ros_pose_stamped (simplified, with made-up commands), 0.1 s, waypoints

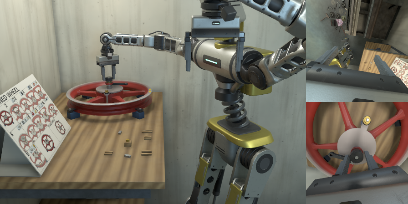R 324 -658 167, 0 0 -100, 100 10 0, 46. L 340 350 433, 0 0 -100, 89 -46 0, 110. Base. Camera 799 1035 616, -38 -87 -32, -92 40 -1
right_pose: {position: {x: 0.3244, y: -0.6582, z: 0.1666}, orientation: {x: -0.671, y: -0.742, z: 0.002, w: 0.000}}
right_gripper: {position: 0.0457}
left_pose: {position: {x: 0.3400, y: 0.3502, z: 0.4327}, orientation: {x: 0.855, y: 0.518, z: -0.002, w: 0.001}}
left_gripper: {position: 0.1100}
base: {forward: 0.0000, left: 0.0000, turn_left: 0.000}

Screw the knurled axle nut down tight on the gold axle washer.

right_pose: {position: {x: 0.3236, y: -0.6585, z: 0.1671}, orientation: {x: -0.471, y: -0.882, z: 0.001, w: -0.001}}
right_gripper: {position: 0.0057}
left_pose: {position: {x: 0.3408, y: 0.3499, z: 0.4333}, orientation: {x: 0.856, y: 0.517, z: 0.000, w: -0.002}}
base: {forward: 0.0002, left: 0.0000, turn_left: 0.000}
